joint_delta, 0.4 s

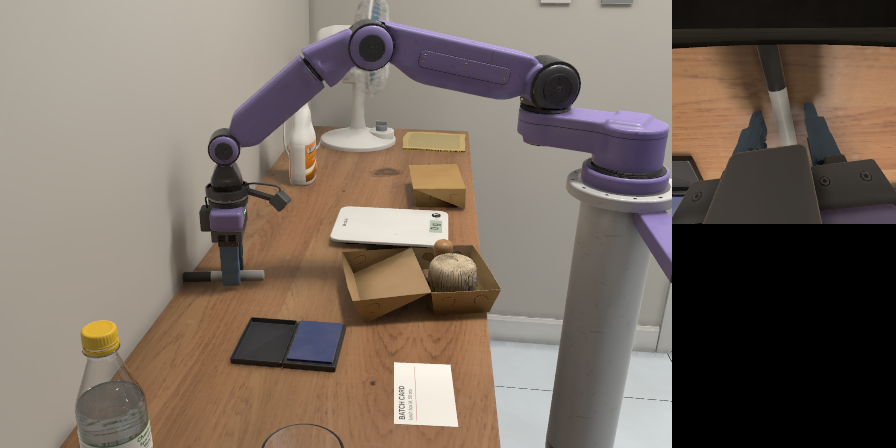R joints 25 -39 72 58 0 50 4, 616 68 19, 0 0 -100, 18 -98 0, 44. Camera 289 1056 538, 14 -91 -39, -99 -15 0

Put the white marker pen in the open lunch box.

R498502506498500496500456
